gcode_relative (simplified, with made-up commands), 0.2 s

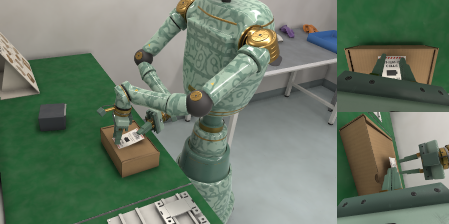R 411 34 95, 91 34 -23, 24 -1 97, 0. L 516 34 99, 17 -3 -98, -22 -97 -1, 36. Base. Camera 869 977 880, -45 -71 -54, -87 49 7

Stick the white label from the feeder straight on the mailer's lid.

T1 G91 G1 X0.0 Y0.0 Z0.0 A0.0 B0.0 C0.0 S0.0
T2 G91 G1 X-2.1 Y0.2 Z-11.0
